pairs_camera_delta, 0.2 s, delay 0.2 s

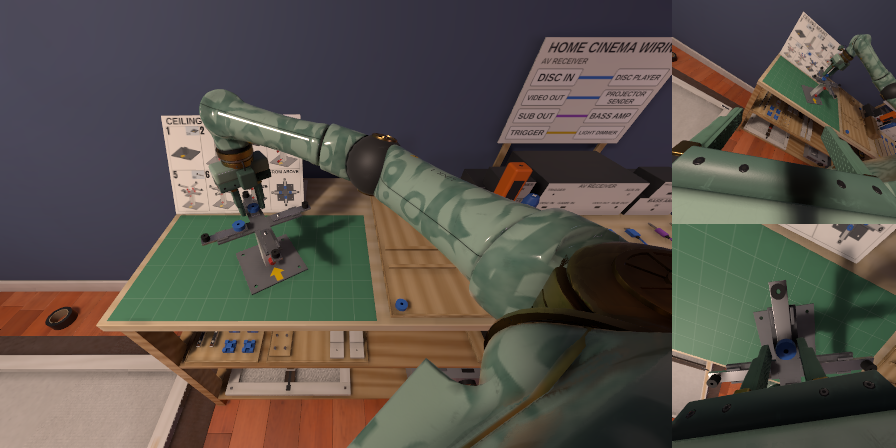R -201 -42 594, 0 73 68, 81 -40 43, 37. L -421 260 35, 1 -23 97, 93 -35 -9, 110. Base. Head -40 43. Camera 532, 0 -74 -68

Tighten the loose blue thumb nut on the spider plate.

R: position x=+0 y=+0 z=+0 rotation rx=+0.1 ry=-15.4 rz=-14.0 grip=-34 | L: position x=+0 y=+0 z=+0 | base forward=+0 left=+0 turn_left=+0.0
